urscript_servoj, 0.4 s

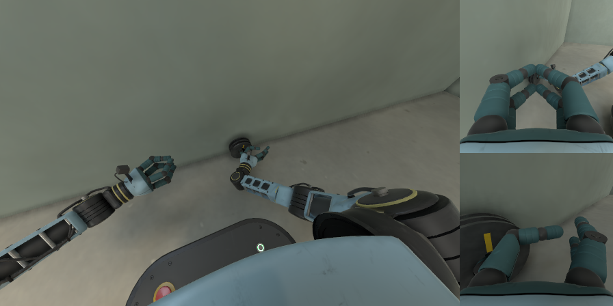R joints 21 18 -51 55 115 78 31, 559 -352 89, 69 -73 0, -73 -69 1, 25, tips 18 25 104, 19 66 131, -19 66 131, -19 -91 116. L joints 47 62 -80 112 15 21 133, 460 48 288, 37 -93 -5, -93 -37 1, 0, tips 19 5 130, 19 -8 130, -19 -7 130, -19 6 130. Torso joints 18. Base. Head -22 52. Camera 121 -28 711, 57 -23 -79, -38 -93 0
servoj([0.3675, 0.3160, -0.8834, 0.9569, 2.0054, 1.3630, 0.5389]) # right
rq_move(197) # right
set_thumb([0.018, 0.025, 0.104]) # right
set_index([0.019, 0.066, 0.131]) # right
set_middle([-0.019, 0.066, 0.131]) # right
set_ring([-0.019, -0.091, 0.116]) # right
servoj([0.8239, 1.0840, -1.3952, 1.9567, 0.2582, 0.3715, 2.3226]) # left
rq_move(255) # left
set_thumb([0.019, 0.005, 0.130]) # left
set_index([0.019, -0.008, 0.130]) # left
set_middle([-0.019, -0.007, 0.130]) # left
set_ring([-0.019, 0.006, 0.130]) # left
set_torso([0.018])
set_base([0.000, 0.000, 0.0000])
set_head([-0.3866, 0.9069])

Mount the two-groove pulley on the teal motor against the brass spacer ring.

servoj([0.3616, 0.3283, -0.8776, 0.9741, 2.0086, 1.3569, 0.5399]) # right
set_thumb([0.018, 0.024, 0.104]) # right
set_middle([-0.019, 0.065, 0.131]) # right
set_ring([-0.019, -0.094, 0.113]) # right
set_thumb([0.019, 0.004, 0.129]) # left
set_index([0.019, -0.004, 0.129]) # left
set_middle([-0.019, -0.004, 0.129]) # left
set_ring([-0.019, 0.004, 0.129]) # left
set_base([0.000, 0.000, 0.0002])
